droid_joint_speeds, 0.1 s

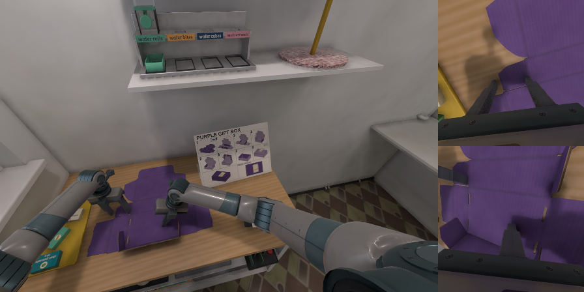R joints 36 8 -63 80 47 -71 60, 542 113 15, 3 41 -91, -6 -91 -41, 0. L joints 45 30 -53 63 53 -81 12, 666 316 14, -1 -3 -100, -19 -98 3, 72. Torso joints 907. Base. Camera 131 -25 819, 71 -22 -67, -30 -96 0

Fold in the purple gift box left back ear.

[-0.01, 0.01, 0.00, 0.01, 0.00, 0.01, -0.01, 1.00, 0.00, -0.04, -0.01, 0.06, -0.03, -0.04, 0.09, 0.44, 0.000, 0.000, 0.000, 0.00]
